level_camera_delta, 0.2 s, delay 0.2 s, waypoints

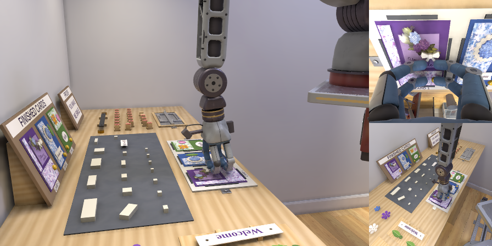R 97 345 829, 13 99 2, -22 1 98, 11, tips 18 -14 130, 18 13 131, -18 14 130, -18 -14 130. Base. Camera 351, 0 24 97, 100 0 0

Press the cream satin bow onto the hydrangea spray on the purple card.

R490500494500503500499t500500499i500500500m500500500r500500500 B500500500
